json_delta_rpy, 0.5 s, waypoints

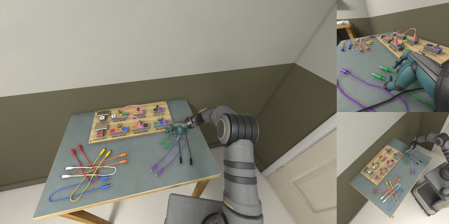R 436 219 32, -65 35 -67, 47 88 0, 15, tips 14 20 90, 14 59 91, 6 36 62. Base. Camera 20 171 654, 69 10 -71, 15 -99 0

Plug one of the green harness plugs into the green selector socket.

{"arm": {"position": {"x": -37.1, "y": 10.4, "z": -23.7}, "rotation": {"roll": 0.0, "pitch": 0.0, "yaw": -5.9}, "grip": 0.10, "thumb": {"thumb_x": 1.1, "thumb_y": 5.3, "thumb_z": -1.4}, "index": {"index_x": 1.0, "index_y": -7.0, "index_z": -1.5}, "middle": {"middle_x": -0.3, "middle_y": 0.0, "middle_z": -1.5}}, "base": {"forward": -0.1, "left": 0.0, "turn_left": 0.0}}
